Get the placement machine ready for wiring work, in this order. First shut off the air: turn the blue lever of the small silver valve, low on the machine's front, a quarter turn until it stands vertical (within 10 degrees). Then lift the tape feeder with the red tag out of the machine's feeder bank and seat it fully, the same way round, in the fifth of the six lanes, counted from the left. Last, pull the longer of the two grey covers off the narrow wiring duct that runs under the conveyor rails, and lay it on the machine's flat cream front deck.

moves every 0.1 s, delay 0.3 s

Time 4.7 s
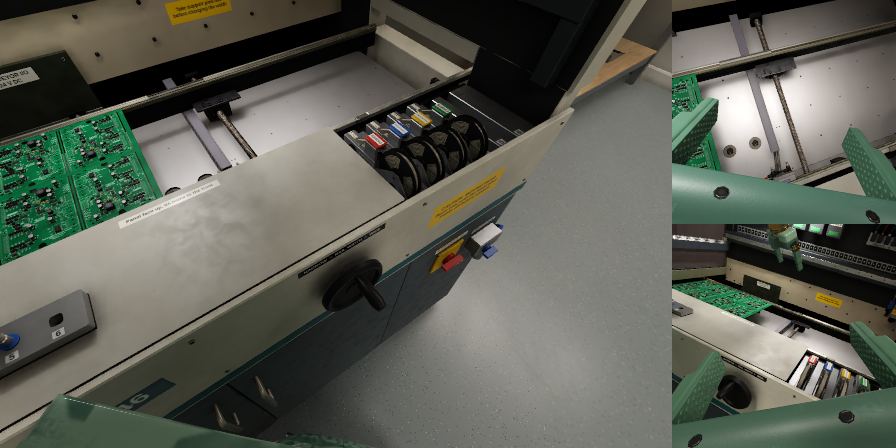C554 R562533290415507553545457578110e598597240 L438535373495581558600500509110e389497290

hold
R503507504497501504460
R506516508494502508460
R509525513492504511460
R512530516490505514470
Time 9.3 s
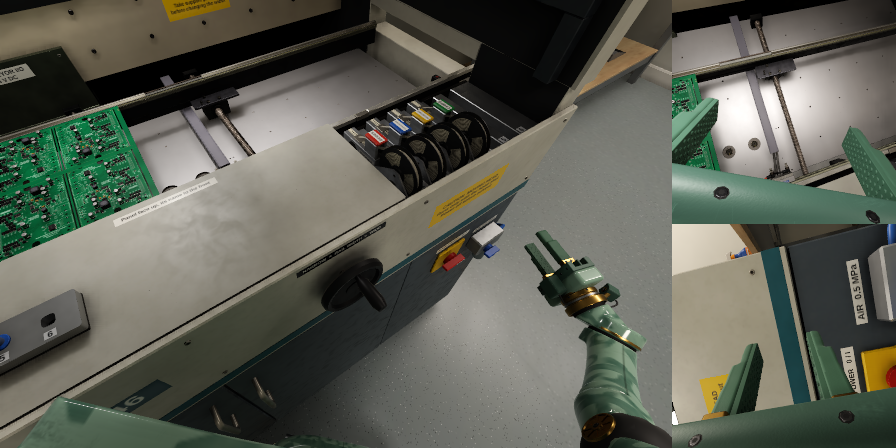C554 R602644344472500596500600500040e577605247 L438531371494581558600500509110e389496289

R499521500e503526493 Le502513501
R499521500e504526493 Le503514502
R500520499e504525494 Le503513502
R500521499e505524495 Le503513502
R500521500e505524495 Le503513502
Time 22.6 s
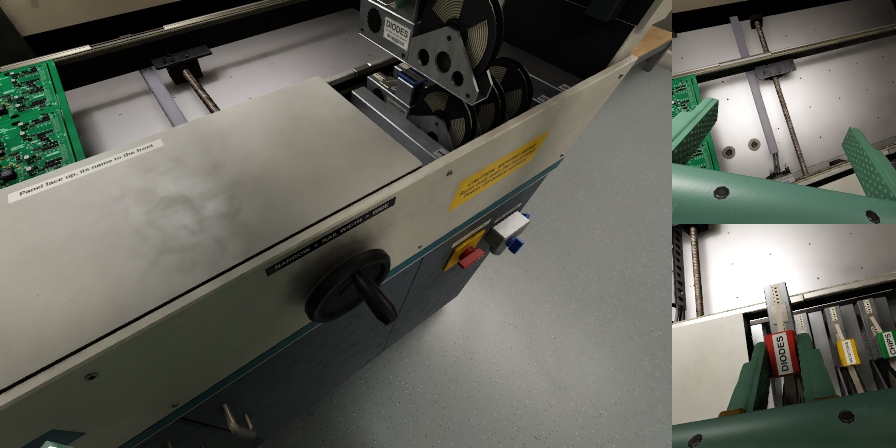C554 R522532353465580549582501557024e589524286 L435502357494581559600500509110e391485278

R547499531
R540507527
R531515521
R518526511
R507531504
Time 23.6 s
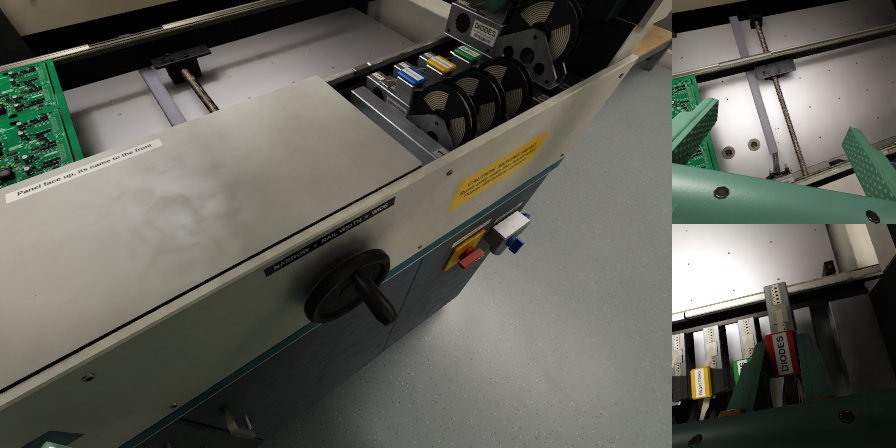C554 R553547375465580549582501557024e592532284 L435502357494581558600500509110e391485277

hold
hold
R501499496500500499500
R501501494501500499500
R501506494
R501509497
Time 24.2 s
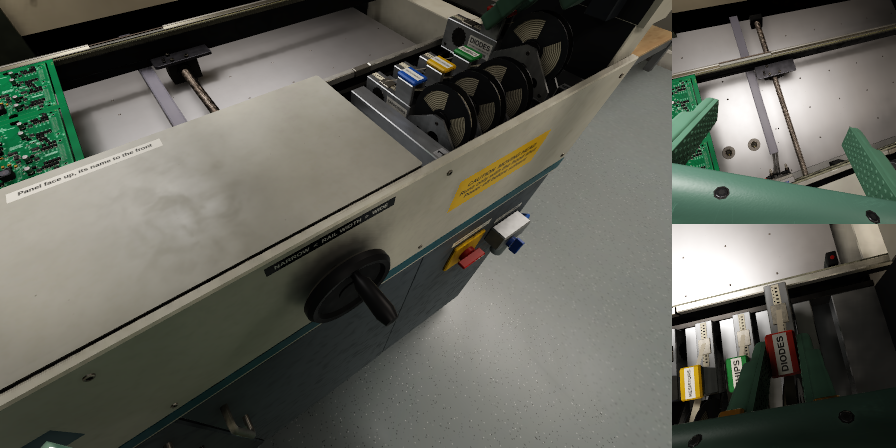C554 R552549374465580549582501557024e593533284 L435502357494581558600500509110e391485278

R500509498
R500507499
R500503498
hold
hold
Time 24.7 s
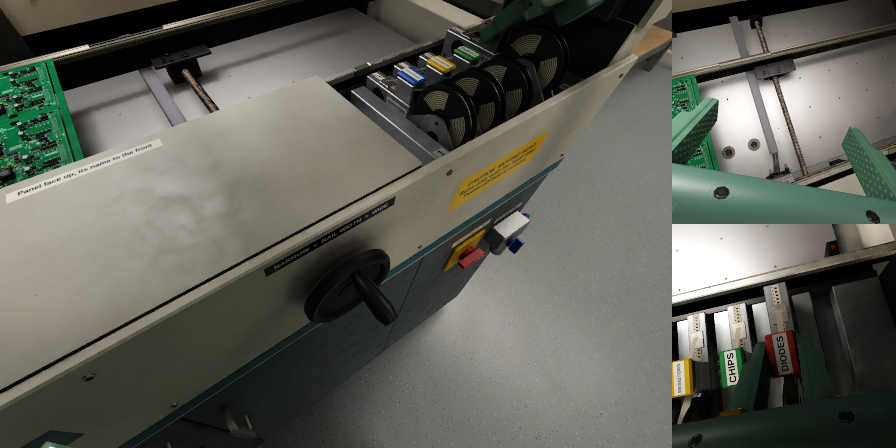C554 R553554373466580550582500557024e595537282 L435502357494581558600500509110e391485277

hold
R500503499
R500508499
R500510498
R500507498
R500503498
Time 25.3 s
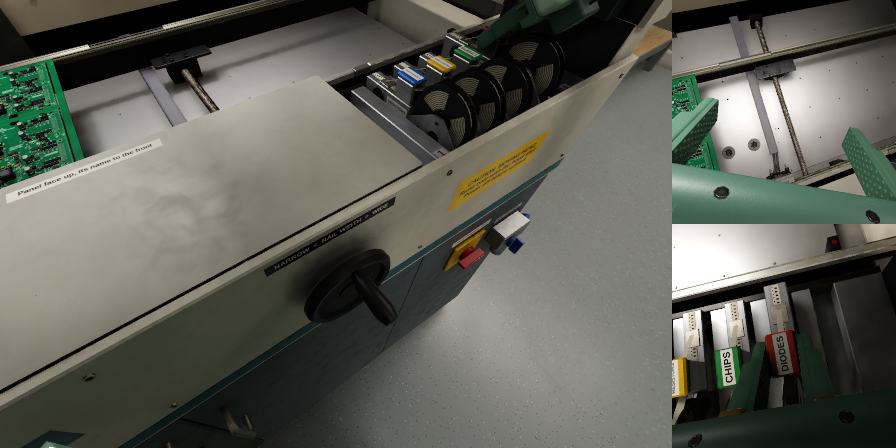C554 R553557373466580550582500557024e596539282 L435502357494581558600500509110e391485278

R500501499
R500501499
hold
hold
R500503499500500500518
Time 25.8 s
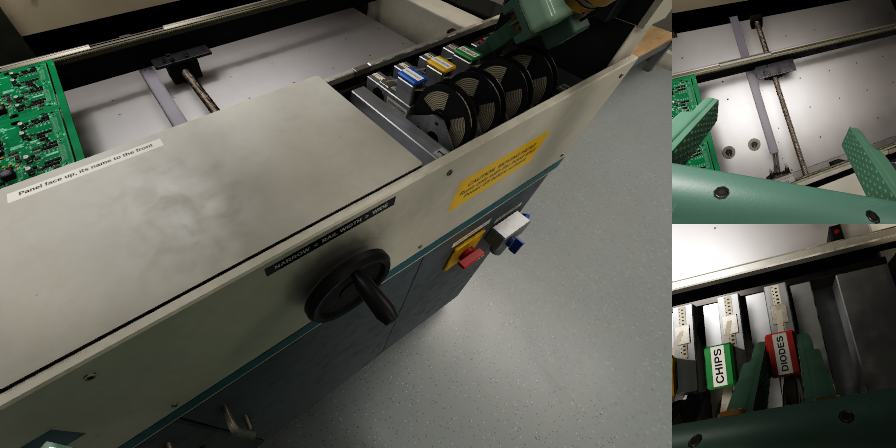C554 R553559373466580550582500557024e596540282 L435502357494581559600500509110e391485278

hold
hold
hold
hold
hold
R502493496
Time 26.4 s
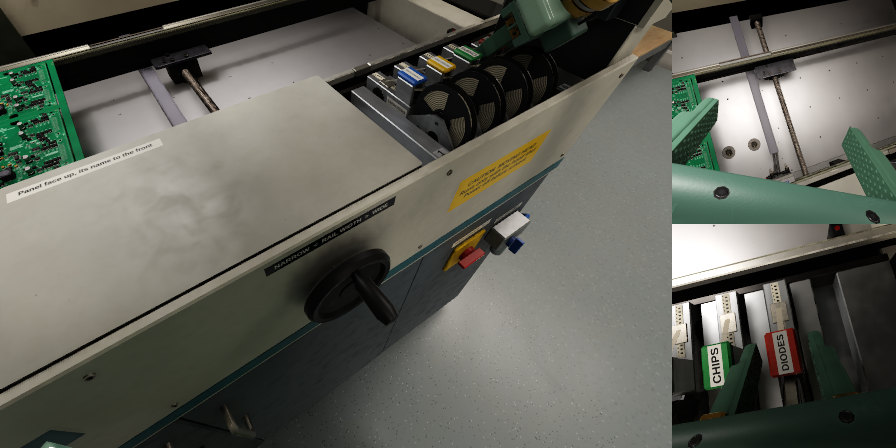C554 R553560373466580550582500557042e596540282 L435502357494581558600500509110e391485278

R507482489
R512471481
R515464476
R514465478
R511474483
R507484489
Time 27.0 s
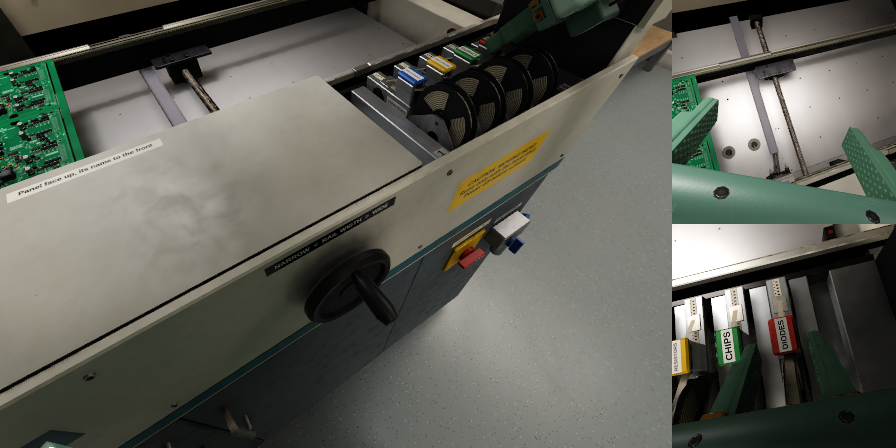C554 R557550367466580550582500557042e602536278 L435501357494581559600500509110e391485278

hold
R500498499
hold
hold
R500499499 L498511502500497499460
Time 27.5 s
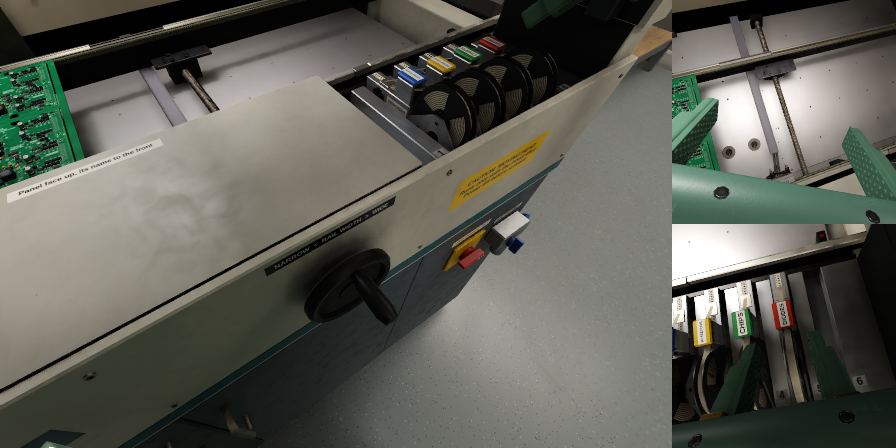C554 R561542362466580550582500557042e605532276 L435502357494581558600500509110e391485278

L496525506499494499460
L494538509498491499460
L493545511498490499476
L492550511498489499500
L492551512498488499500e499518516
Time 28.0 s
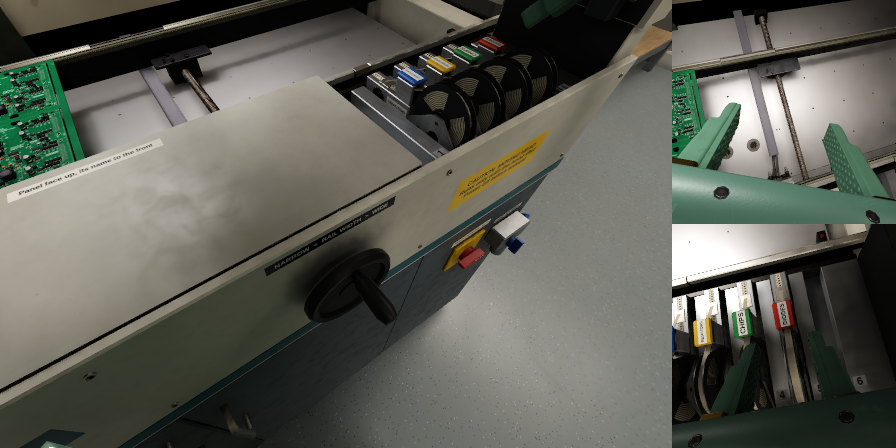C554 R561542362466580550582500557042e605532276 L434511360491582557599499517065e390488280

L492550512498488500500e501518517
Re498503501 L492550512498488499500e502518516
L492551511498489499500e504518517
L492551511498489499500e505519517
L493548511498489499500
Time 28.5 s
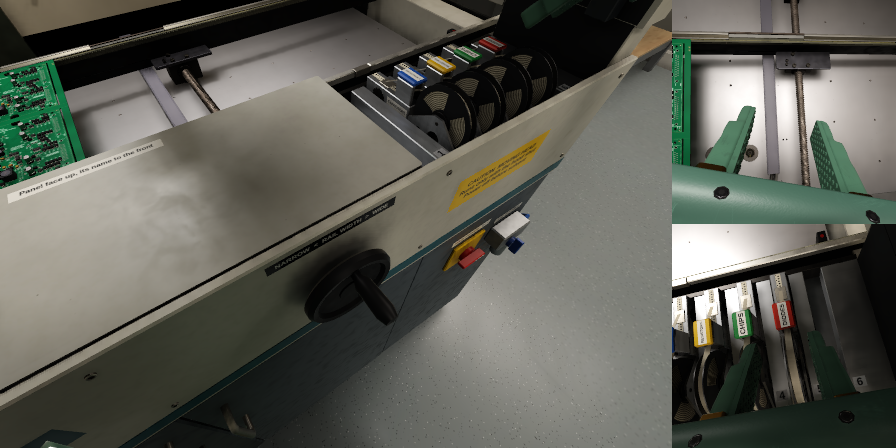C554 R561543362466580550582500557042e605532276 L430538367480584550593499538050e389497287

L493543510498490499500
L495532507499493499500
L497521504499495500500
L498510502
L500503500500499500500
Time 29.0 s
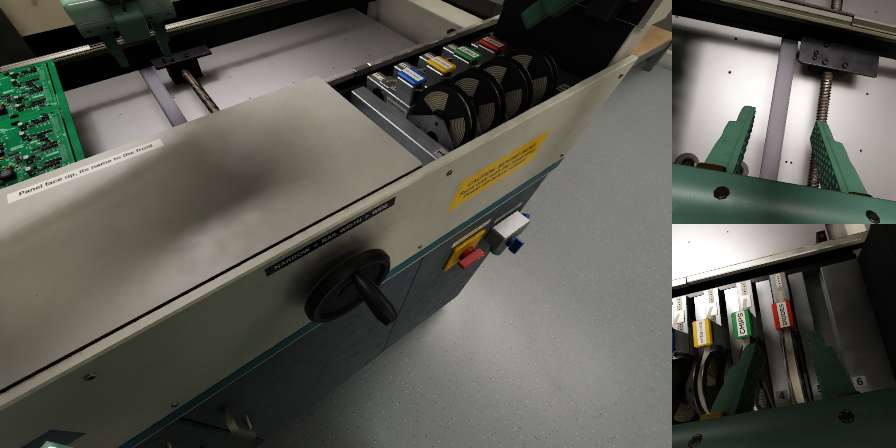C554 R561543362466580550582500557042e605533276 L426561372474587543584499554050e392505295

L500499499
hold
hold
hold
L500498499
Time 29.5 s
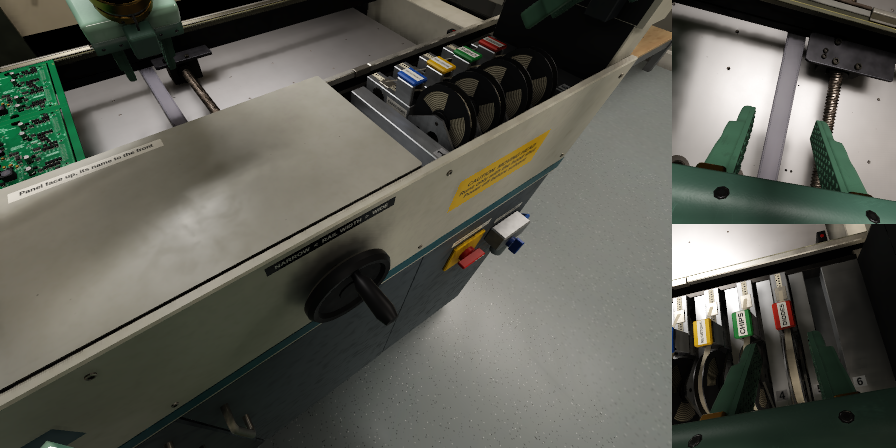C554 R561543362466580550582500557042e605533276 L426564373472587541583500556050e393506296

hold
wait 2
L499510500
L499520501
L499523501499501500500
L499520500e498512504
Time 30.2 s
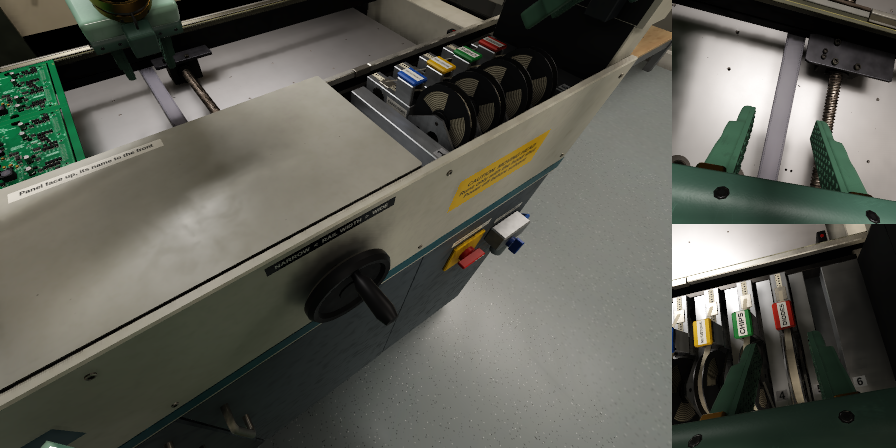C554 R561543362466580550582500557042e605533276 L426565373472587541583499556050e393506296

L500516499
L500513499
L500509500
L500506500
L500503499
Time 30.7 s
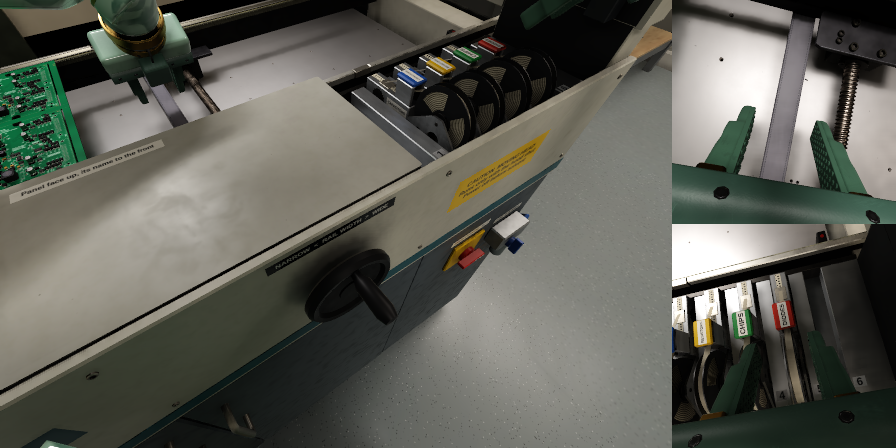C554 R561543362466580550582500557042e605533276 L426576374473587541583500556050e393512299

hold
hold
L500499499500500500460
L499499499500500500460
L499499499500500500460
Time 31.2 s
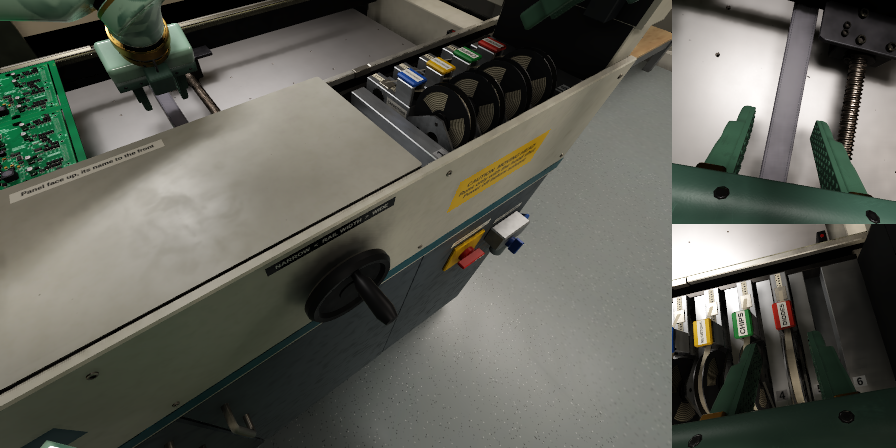C554 R561543362466580550582500557042e605533276 L426578374473587541583500556050e393513299

L500499500
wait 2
L500496500
L500493500
L500489500
L500485500
L500486499
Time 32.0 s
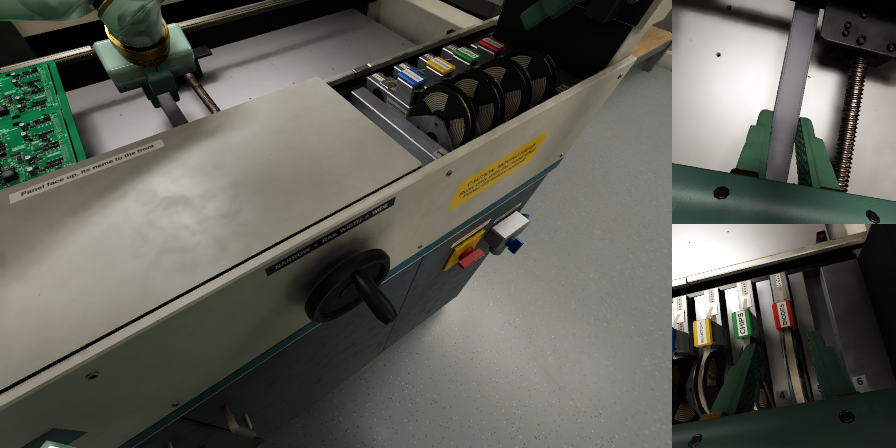C554 R561543362466580550582500557042e605533276 L426578373473587541583500556021e393512299

L501484499
L504475494
L507466489
L510461484e499483491
L512461481
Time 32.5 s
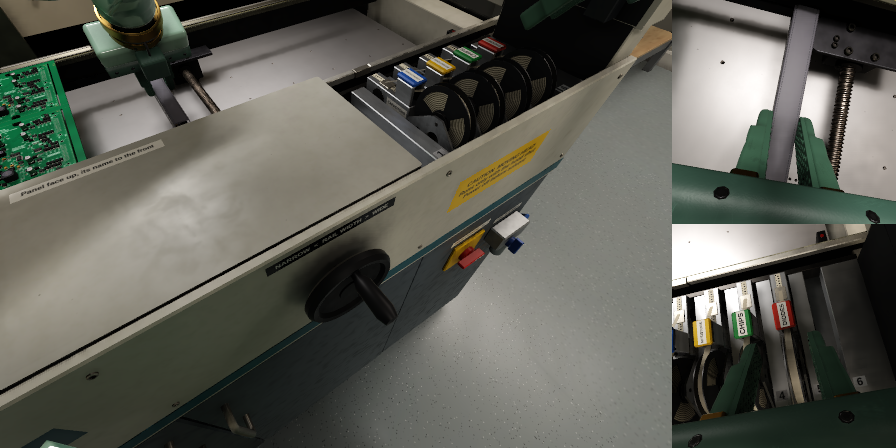C554 R561543362466580550582500557042e605533276 L426570373473587541583500555021e393508297

L511470483500499500500
L508479488
L504489494
hold
hold
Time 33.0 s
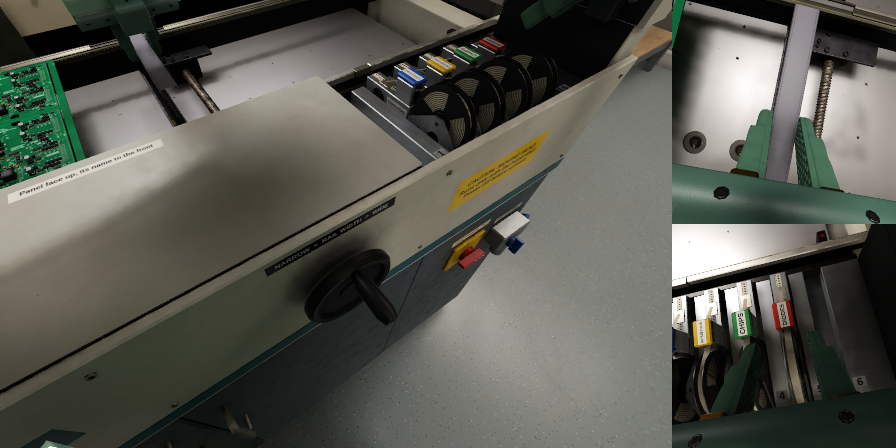C554 R561543362466580550582500557042e605533276 L431552365472587541583500556021e393499293

hold
L508499492500505500500
L517499484500510500500
L524499476500515500500
L529499472500518500500
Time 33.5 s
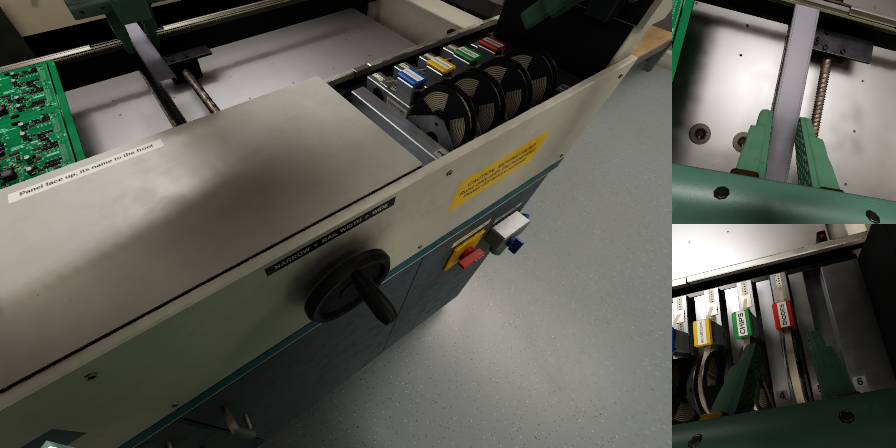C554 R561543362466580550582500557042e605533276 L433551363473587541584500554021e393499292

L532499470500520499500e493502495
L532499469500520499500e494503496
L532499469499520500500e496502498
L532499469499520500500e498499498
L533498469500520499500
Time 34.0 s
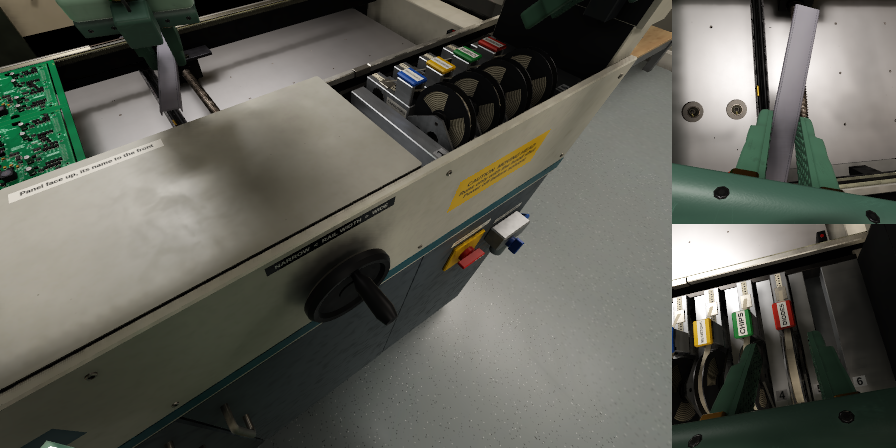C554 R561543362466580550582500557042e605533276 L447550349488587549597500525021e390498289

L533498468500520499500
L532499468500520500500
L532499468500520500500
L533499468499520500500e507499506
L532499469499520499500e509499506
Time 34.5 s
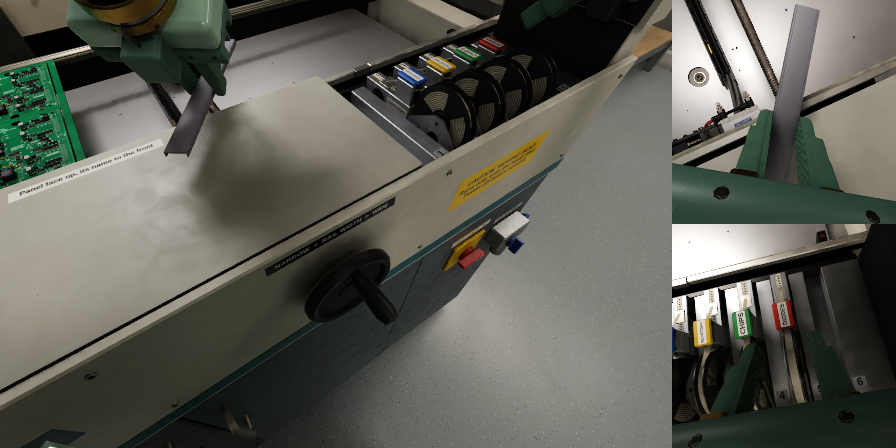C554 R561543362466580550582500557042e605533276 L464550333505586550599500489021e391496289

L527503474499517499500e508499506
L520506480500513499500e506500505
L513511487500508500500e506503507
L506515493500504500500e504506507
L503513497
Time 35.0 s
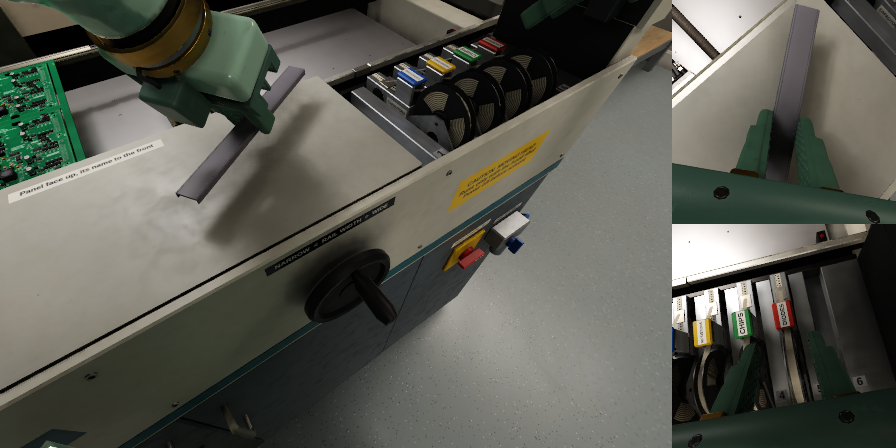C554 R561543362466580550582500557042e605533276 L478551319520587546591500459021e395495291

L500509499
hold
hold
hold
L500502499500500500529
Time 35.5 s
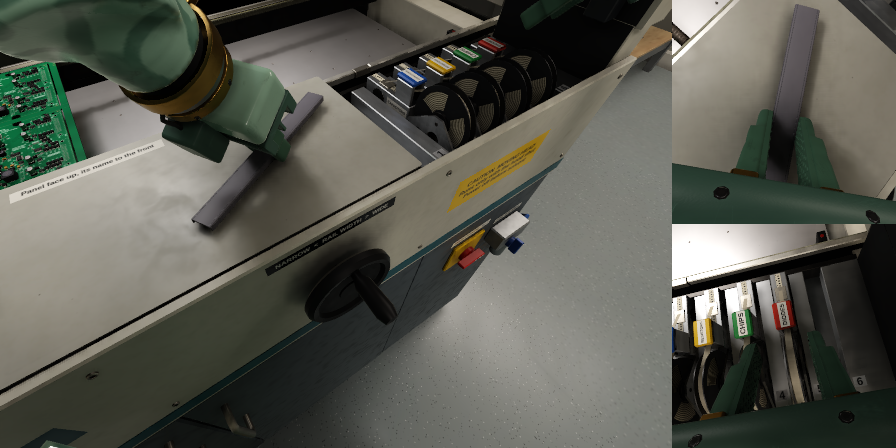C554 R561543362466580550582500557042e605533276 L480557318522586545590500456021e396497294

hold
hold
L498502502
hold
L498501501
L498496500
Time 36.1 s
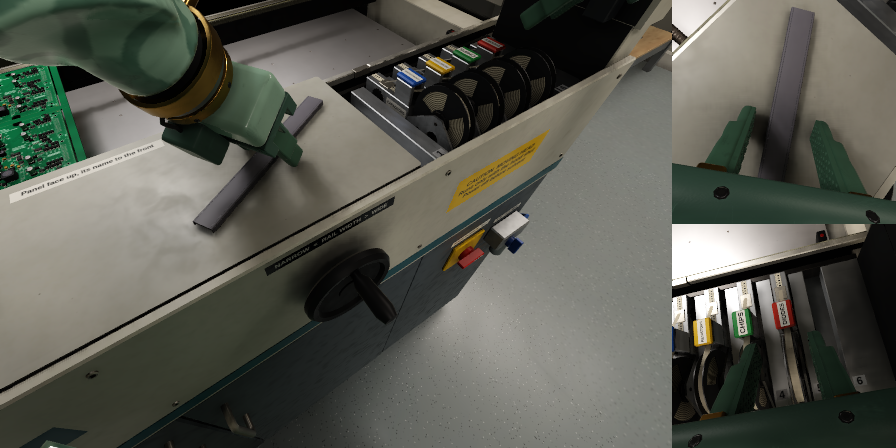C554 R561543362466580550582500557042e605533277 L480557317523586545590500456049e396497294

L497487497
L496475493
L495465489
L495462488e493488485
L495464489e494491487
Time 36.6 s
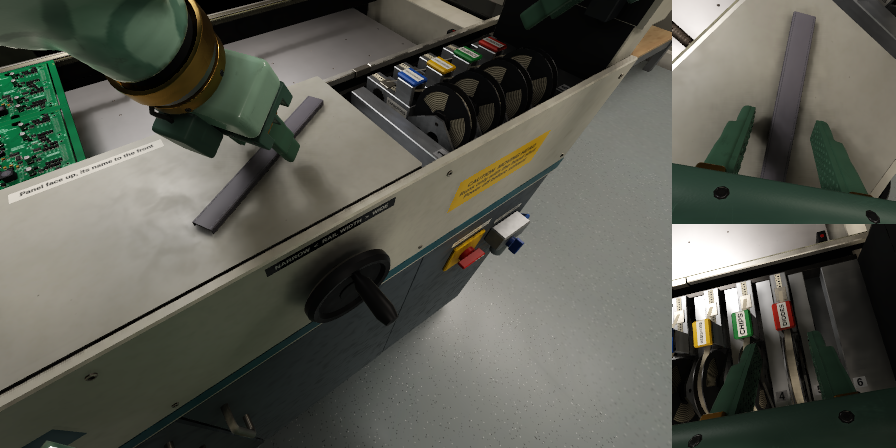C554 R561543362466580550582500557042e605533276 L479552316522586545590500456050e395495291

L496471492
L497479494
L498487495
hold
hold
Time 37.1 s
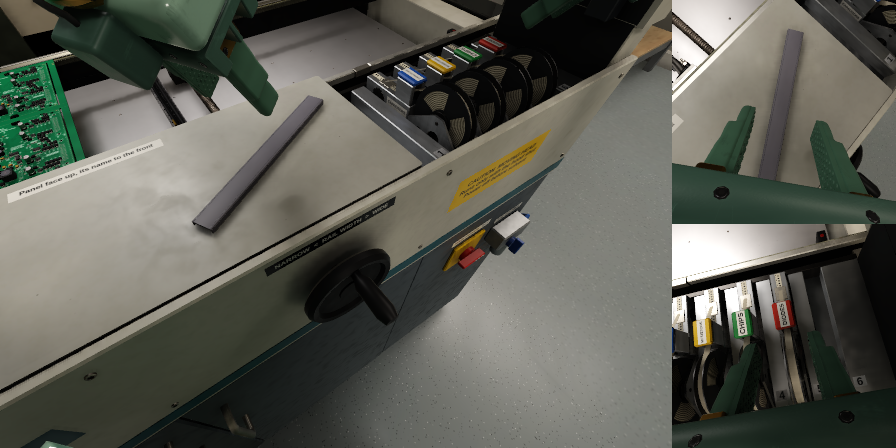C554 R561542362466580550582500557042e605533276 L477535311522586545590500456050e392490284

L500500500
hold
hold
hold
hold
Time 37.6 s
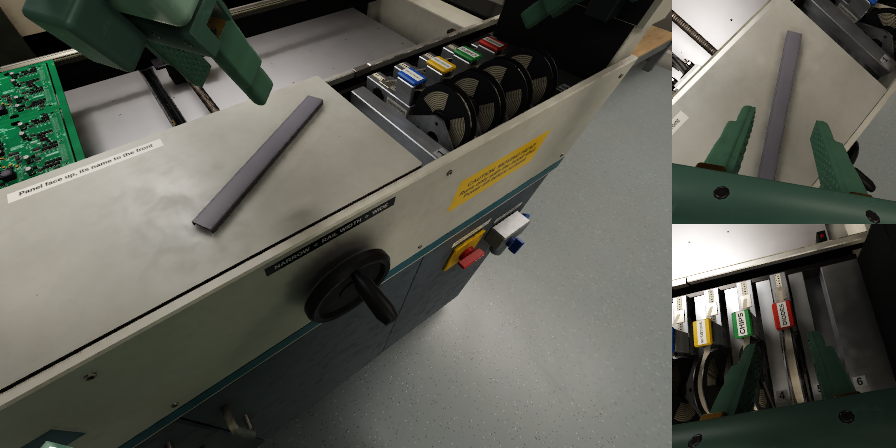C554 R561542362466580550582500557042e605533276 L476534311522586545590500456050e392489284

hold
hold
hold
hold
hold
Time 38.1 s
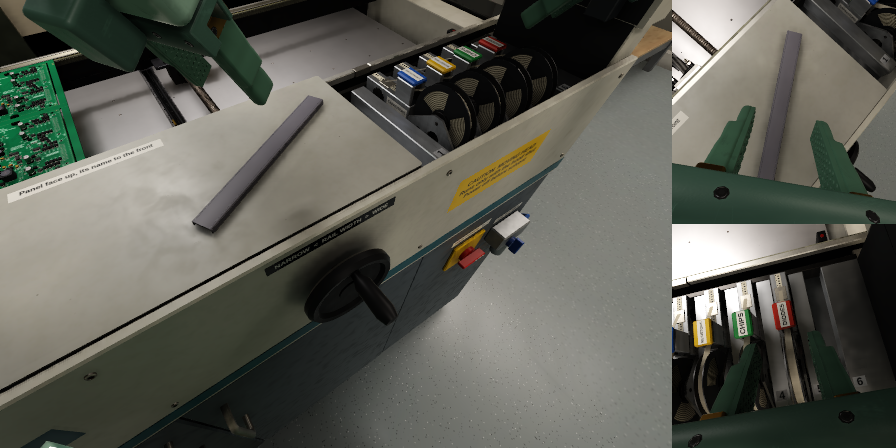C554 R561542362466580550582500557042e605533276 L476534311522586545590500456050e392489284

done
